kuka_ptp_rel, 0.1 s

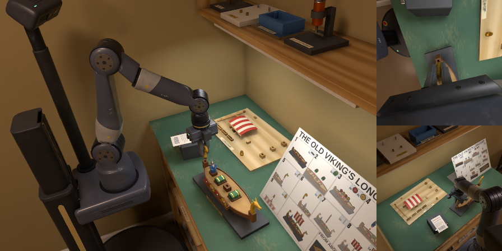R joints 20 19 102 0 59 -117, 403 -122 135, 0 0 -100, 99 12 0, 12. Torso joints 499. Base. Camera 97 -1007 891, 23 80 -56, 93 -35 -12

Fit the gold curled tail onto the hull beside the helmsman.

PTP_REL {A1 0.06, A2 0.44, A3 0.04, A4 0.23, A5 -0.02, A6 0.31}
GRIP(0.2)
